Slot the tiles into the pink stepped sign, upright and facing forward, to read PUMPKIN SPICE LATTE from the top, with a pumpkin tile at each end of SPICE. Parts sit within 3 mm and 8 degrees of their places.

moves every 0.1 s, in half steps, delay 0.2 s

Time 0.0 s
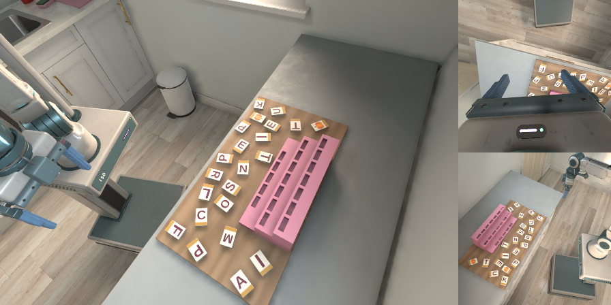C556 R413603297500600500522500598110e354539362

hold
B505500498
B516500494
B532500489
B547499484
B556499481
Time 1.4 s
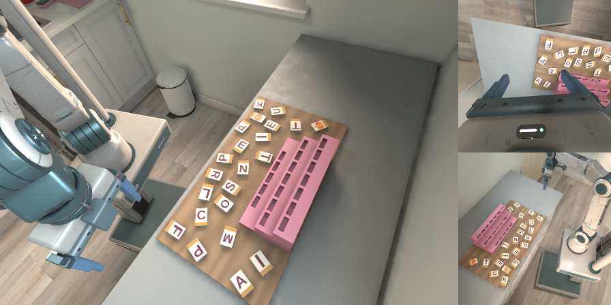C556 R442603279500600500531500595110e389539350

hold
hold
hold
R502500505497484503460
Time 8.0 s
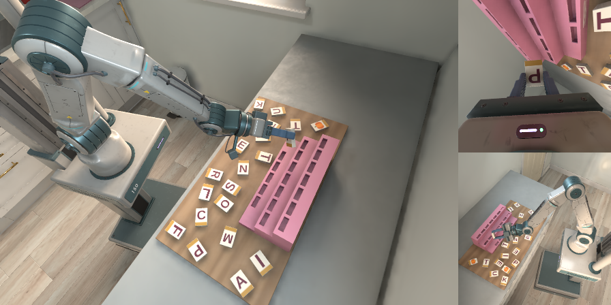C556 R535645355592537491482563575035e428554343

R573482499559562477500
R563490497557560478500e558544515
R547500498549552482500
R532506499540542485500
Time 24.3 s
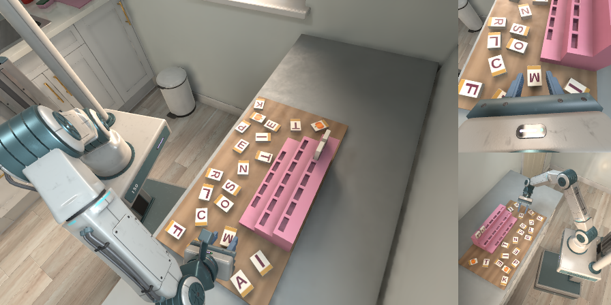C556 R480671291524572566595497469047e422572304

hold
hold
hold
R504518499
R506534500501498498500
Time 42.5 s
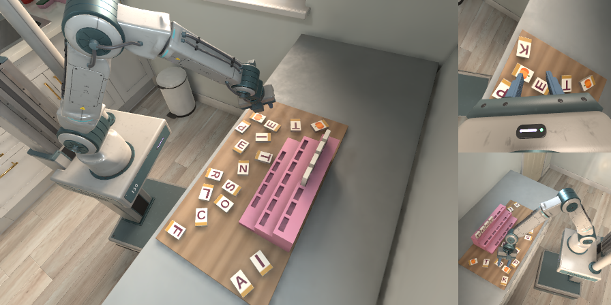C556 R515666407523585547597480489047e438558358

R492526546540518519500
R496516524528512512500
hold
R500504500504502501500
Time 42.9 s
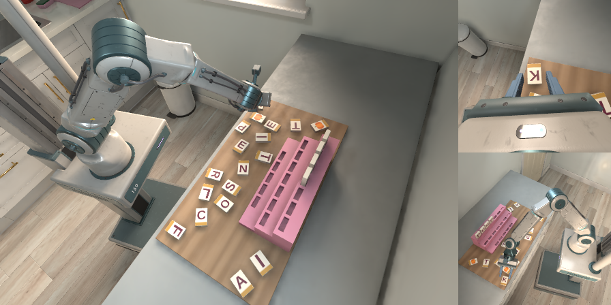C556 R513671418520572567596499473047e446567348

hold
hold
hold
R501518498
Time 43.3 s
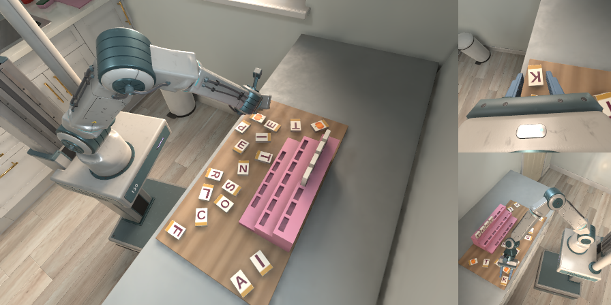C556 R513672418520571568596500472047e447568347

R501536498
R503538499502500501500
R501526498
R501512498
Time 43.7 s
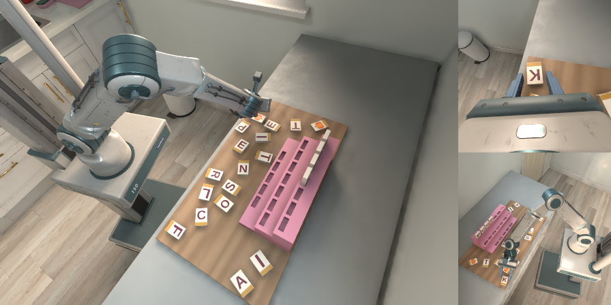C556 R513677418520571568596500472047e450572345

hold
R499500502
R497500501500500500479
hold
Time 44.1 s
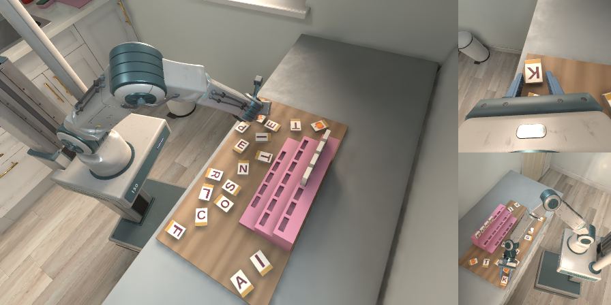C556 R513679418520570568596500472047e451574344

R501500498
hold
hold
hold
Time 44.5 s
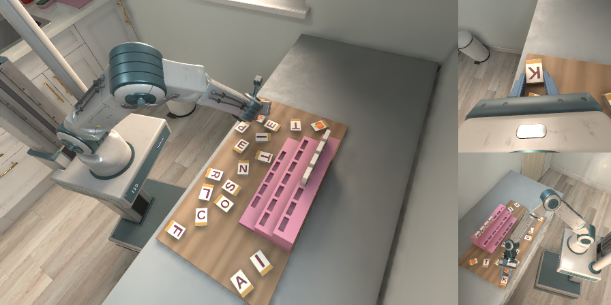C556 R513679418520570568596500472035e451574344

R500474500499498497500e486482503
R499444496496498492500e468460507
R501408485490496480500e440434508
R502390471484494467500
R508380448477492458500
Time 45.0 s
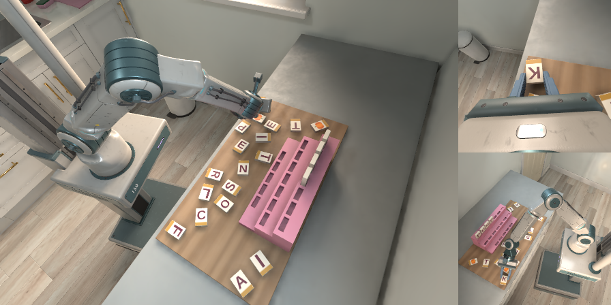C556 R513671417522571567596496473035e445566345

R512382426471490451500
R517390406465488451500
R517402394458488451500
R519414383452488455500
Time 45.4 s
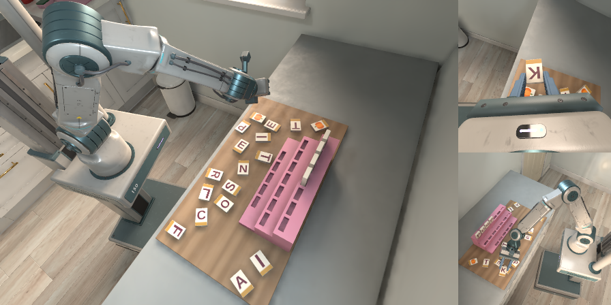C556 R515648405540572556591463483035e424550346

R521424378449488458500
R524434370445488463500
R525444367441488468500
R524454364439488476500
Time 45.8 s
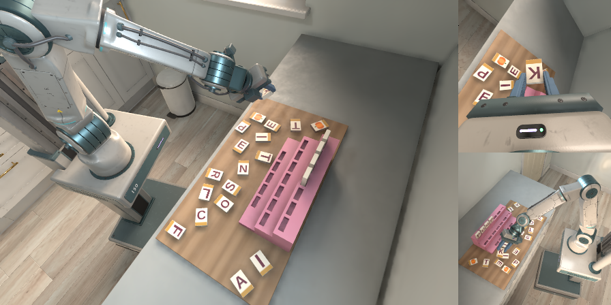C556 R519630382559573536576435508035e408543350

R524462362435486481500
R526474358433486486500
R524488358431488492500
R525508360430488500500
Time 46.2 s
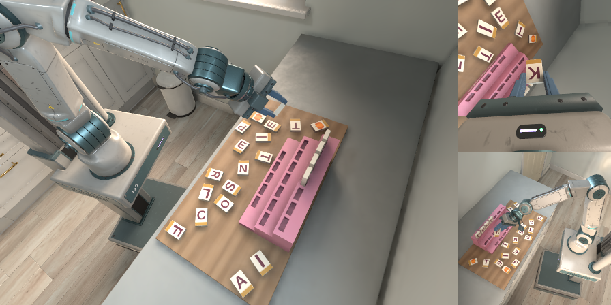C556 R523621354568572510562435545035e404541353

R524524368431488507500
R521548384435488515500
R516566404443488518500
R511576434455492518500
